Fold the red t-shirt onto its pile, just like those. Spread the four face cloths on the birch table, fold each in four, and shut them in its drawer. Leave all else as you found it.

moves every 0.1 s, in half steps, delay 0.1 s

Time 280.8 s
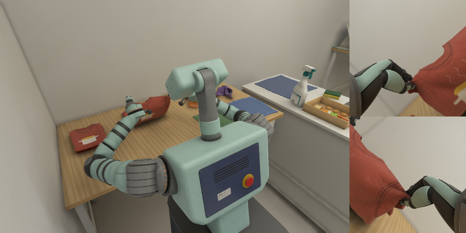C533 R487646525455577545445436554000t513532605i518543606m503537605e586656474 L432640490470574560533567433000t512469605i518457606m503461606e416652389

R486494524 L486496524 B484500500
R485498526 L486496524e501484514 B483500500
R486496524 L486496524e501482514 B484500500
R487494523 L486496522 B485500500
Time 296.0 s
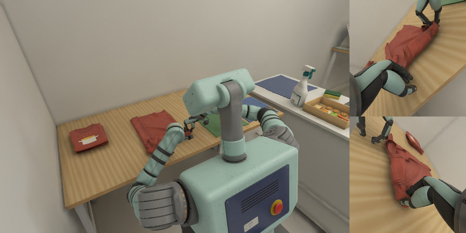C533 R514681480498600500403498524000t513533605i519543606m503537605e608641455 L488679437502600495549495413014t513474604i518448605m504448605e457675373

Le493494501
hold
L502494497
hold
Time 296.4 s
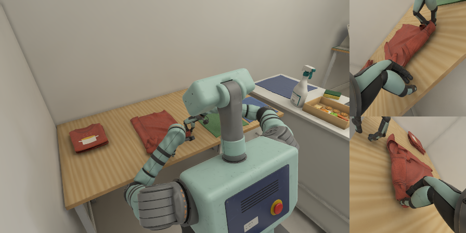C533 R514680479500600500402500522000t513533605i519543606m503537605e607640455 L489679435503600494549493413014t513474604i518448605m504448605e455674373

hold
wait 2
L500496496
L501496494
hold
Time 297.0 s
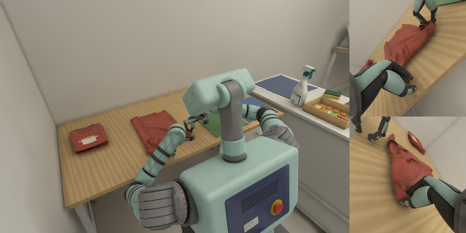C533 R514681479500600500402500522000t513533605i519543606m503537605e607640455 L490679435503600494549493413014t513474604i518448605m504448605e455674373

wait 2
R499496497t504533481i496476487m501491494
R499494497t502519491i498490495m500502498
Rt500496498i499507499m500516500
R501494498t499484500i499516500m500523501
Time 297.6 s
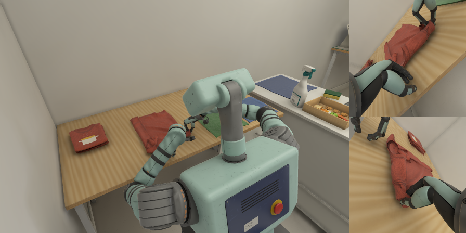C533 R514680479500600500402500522000t513534605i518544606m503539604e607640455 L490679434503600494549493413014t513474604i518448605m504448605e455674373

Rt499482500i499519500m500522501
R499494497t500484500i500515499m501516500
Rt500494500i500505499m500505500
Rt500499500
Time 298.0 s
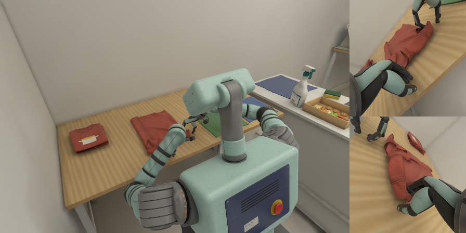C533 R514680480500600500402500522032t513517604i517562605m504562605e607640455 L490679434503600494549493413014t513474604i518448605m504448605e455674373

Ri500498500m500498500
hold
Rm500499500
hold
L499494497t500502500i500498500m500498500
R499488497 L491478495503502502500t500503500i500497500m500497500e481484505
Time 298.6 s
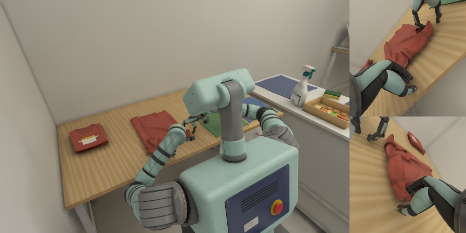C533 R514680479500600500402500522030t513518604i518561605m504561605e607640455 L490679435503600494549493413014t513474604i518448605m504448605e455674373

R499478497 L482458492507504504500e456462510
R499470497501502503500 L471444491510504506500e441446508
R501466498 L463438493510506506500e437440502
R503464499501504503500 L455442495510510503500e440448489
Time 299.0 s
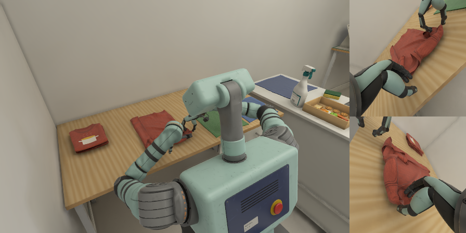C533 R514675480499600500403499523030t513518604i518561605m503561605e608638455 L485670434500600500546500411019t512477604i518445605m504445605e446666374

R502462501501506503500 L447452496510512503500e445462476
R499462502501506503500 L439464498507512504500e458486465
R501462503500508504500 L433472501503514502500e474508460
R505464507502512505500 L426480505503516502500e480518459
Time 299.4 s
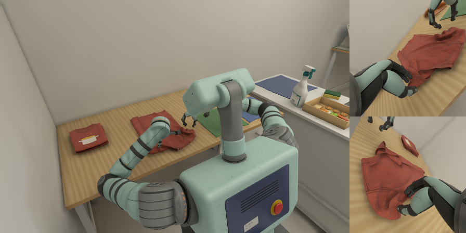C533 R514668480497600501404497527030t513518604i518561605m503561605e609634456 L472661434497600506538506408020t512477604i518445605m504445605e434657369

R508466511503512504500 L423484507503518502500e481518460
R507468513501512503500 L422486509502518501500e486514464
R507472516503514504500 L424490508502518501500
R507478516503514504500 L433494509502516501500
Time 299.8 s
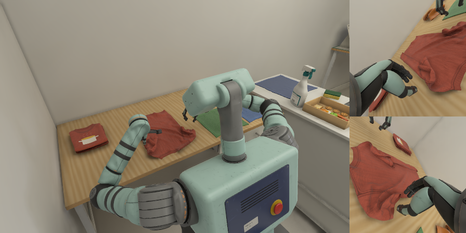C533 R516661484494600502407493536030t513518604i518561605m503561605e610631456 L455658436498600508525508403020t512477604i518445605m504445605e430660361

R507480513501512503500 L442494509502514501500
R505486507 L465496506
R502494501502502501500 L488498500
R501496498
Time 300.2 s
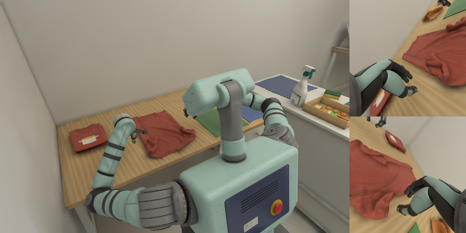C533 R517658486492600503410492542030t513518604i518561605m503561605e611629456 L444658438499600509517509402020t512477604i518445605m504445605e428660356

R501496498
R501496498500500500500
hold
L501496498500502500500
hold
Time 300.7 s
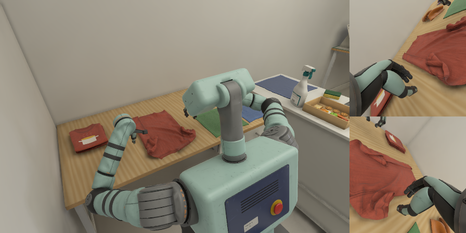C533 R517658486492600504410491543030t513518604i518561605m503561605e611629456 L445658438499600509517509402020t512477604i518445605m504445605e428660356

L501498498
hold
hold
R506496501 L511496513500494500500t500502500i500498500m500498500
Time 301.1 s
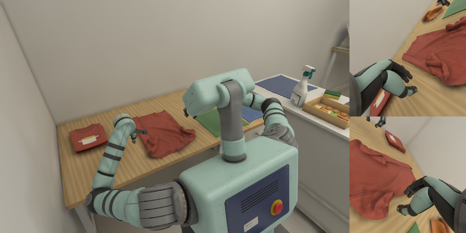C533 R517658486492600504410491543030t513518604i518561605m503561605e611629456 L445658438499600509516509402020t512477604i518445605m504445605e428660356

R513494505 L522498526499488502500t500507500i500493500m500493500
R520494509 L531500535499484502500t500513500i500487500m500487500
R524494511 L534502542500482500500t500513500i500487500m500487500
R525494512 L535504545498480499500
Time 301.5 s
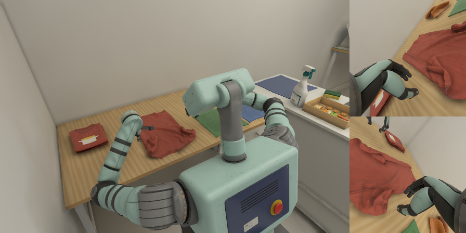C533 R520657488492600504410491542030t513518604i518561605m503561605e613628455 L450658445498600508526508404036t512485604i518436605m504436605e430659362

R525494512 L535506547498478499500
R527494513500502500500 L535510547498476499500
R529494514 L535512547498476499500
R527496513 L534516546498476499500
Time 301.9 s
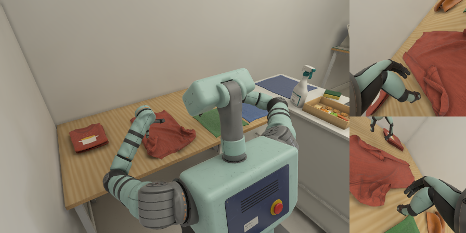C533 R526657492492600504410491543030t513518604i518561605m503561605e617627454 L457661456497600505542505410049t512491604i518430605m504430605e438657374

R525496512 L531522543497478498500
R525496509 L527528538497480498500
R522496510 L523530533497480496500
R518496508 L518526529499482497500
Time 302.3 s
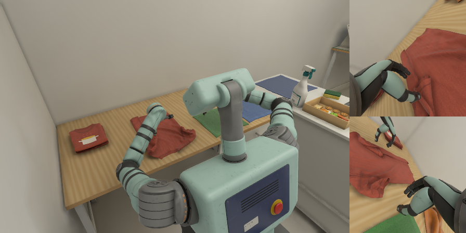C533 R532657495492600504410491543030t513518604i518561605m503561605e621626452 L464667466498600501557502418049t512491604i518430605m504430605e448655383

R515496506 L515522522498488499500
R508496502 L510510510498494499500
L503500499
hold
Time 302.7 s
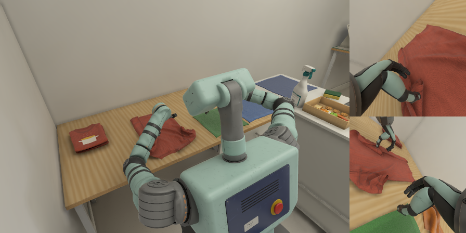C533 R534657496492600504410491543030t513518604i518561605m503561605e623626451 L467672471499600499564500423049t512491604i518430605m504430605e455654388

L497498496503500499500
hold
L500496496500500500500
hold
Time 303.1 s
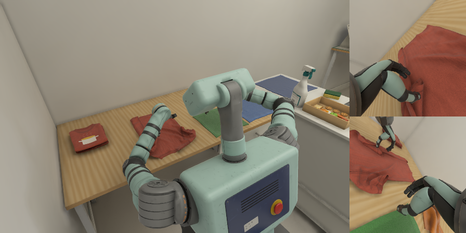C533 R534657496492600504410491543030t513518604i518561605m503561605e623626451 L466672471499600500564500423049t512491604i518430605m504430605e454654387

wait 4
R498496495 L497496496
hold
R499496497
hold
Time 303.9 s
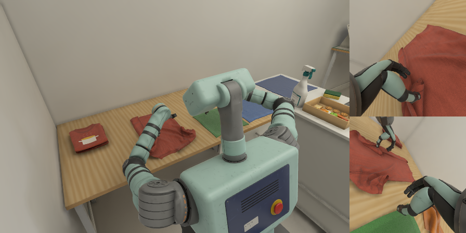C533 R534657496492600504410491543030t513518604i518561605m503561605e623626451 L466672470499600500564500423049t512491604i518430605m504430605e454654387

hold
L501498498500492500500
L503498499501484498500
L503502499501478498500
L502506501500476500500
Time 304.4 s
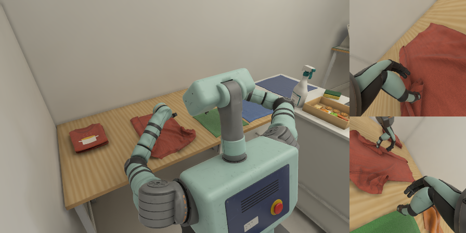C533 R534657496492600504410491543030t513518604i518561605m503561605e623626451 L467672471500600500570500428049t512491604i518430605m504430605e456654388

L500510500500478500500
L501514498502478501500
L500516500502480501500
L500520500500484500500
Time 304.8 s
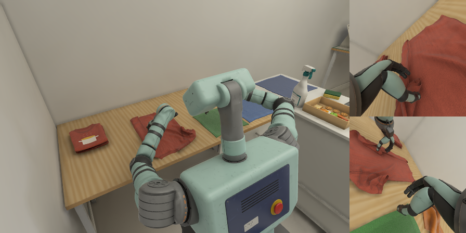C533 R534657496492600504410491543030t513518604i518561605m503561605e623626451 L467675471500600500581500442049t512491604i518430605m504430605e461655390

L498526499500488500500
L499528497500490500500
L499516497
L499504497
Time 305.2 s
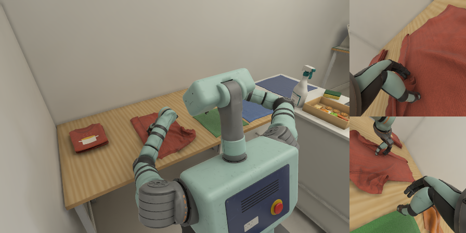C533 R534657496492600504410491543030t513518604i518561605m503561605e623626451 L467681472500600500586500449049t512491604i518430605m504430605e464656390

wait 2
Lt500496500i500503500m500503500
Lt500494500i500505500m500505500
hold
Lt500495500i500505500m500505500
